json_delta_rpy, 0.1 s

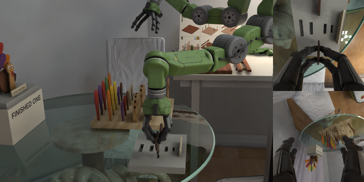R 540 -439 331, 40 39 -83, -69 72 0, 126, tips 18 -74 147, 18 74 147, -18 74 147, -18 -74 147. L 571 436 103, 0 -1 -100, -98 22 0, 0, tips 18 8 146, 18 -8 146, -18 -9 146, -18 8 146. Base. Camera 687 1546 651, -4 -95 -32, -100 6 -3

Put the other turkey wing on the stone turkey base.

{"left": {"position": {"x": 0.1, "y": -0.1, "z": -2.1}, "rotation": {"roll": -0.1, "pitch": -0.4, "yaw": 0.6}}}
